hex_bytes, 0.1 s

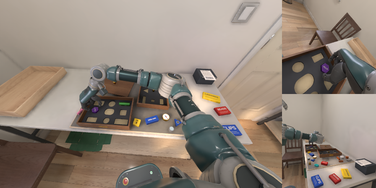R -266 451 294, 0 100 0, -89 0 -45, 29, tips 15 17 124, 15 76 125, 6 44 68, -10 40 60, -22 40 53. Base. Head -14 49. Camera 515, 0 76 66, 100 0 0

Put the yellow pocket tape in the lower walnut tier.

8BF7527E77F17F7723AE48008008008008008008007F98138008008008067FA815800800800800800
